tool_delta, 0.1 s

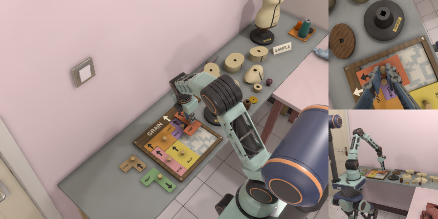R 120 1211 919, 19 97 16, 66 0 -75, 16. Base. Camera 1284, 0 78 62, 100 0 0

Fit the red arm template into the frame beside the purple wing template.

R505504517499501505484 B500500500
